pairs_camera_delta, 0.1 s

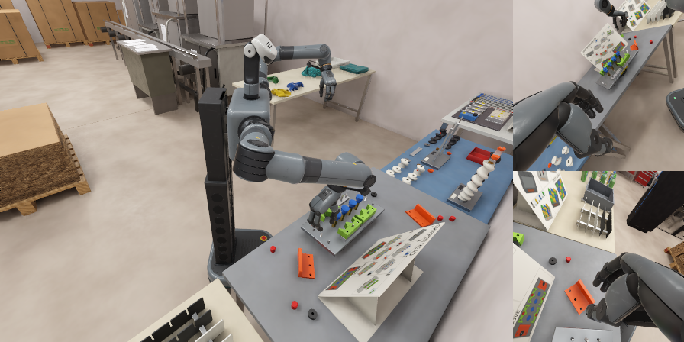R 241 184 838, 21 81 55, -93 34 -14, 32, tips 17 22 123, 26 71 124, 6 71 125, -13 40 67. L 389 -426 1371, -2 80 61, -30 -58 75, 47, tips 17 -15 124, 26 -78 124, 6 -78 125, -13 -40 66. Base. Camera 898, 2 -79 -61

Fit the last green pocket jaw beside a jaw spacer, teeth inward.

R: position x=-2 y=+37 z=-42 rotation rx=+0.1 ry=-3.6 rz=-2.7 thumb thumb_x=+0 thumb_y=+0 thumb_z=+0 index index_x=+0 index_y=+0 index_z=+0 middle middle_x=+0 middle_y=+0 middle_z=+0 ring ring_x=+0 ring_y=+0 ring_z=+1 | L: position x=+0 y=+0 z=+0 rotation rx=+0.1 ry=+0.0 rz=+0.0 grip=-1 thumb thumb_x=+0 thumb_y=+0 thumb_z=+0 index index_x=+0 index_y=+0 index_z=+0 middle middle_x=+0 middle_y=+0 middle_z=+0 ring ring_x=+0 ring_y=+0 ring_z=+0 | base forward=+0 left=+0 turn_left=+0.0
